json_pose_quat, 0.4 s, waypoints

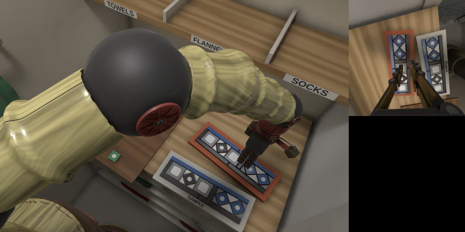R 605 -350 131, 0 0 -100, -98 19 0, 23. Base. Camera 193 -290 845, 49 27 -83, 52 -85 3
{"arm": {"position": [0.605, -0.350, 0.131], "rotation": [0.002, -0.637, 0.771, 0.001], "gripper": 0.023}, "base": [0.000, 0.000, 0.000]}

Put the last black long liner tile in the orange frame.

{"arm": {"position": [0.614, -0.344, 0.131], "rotation": [0.000, -0.637, 0.771, 0.003], "gripper": 0.078}}
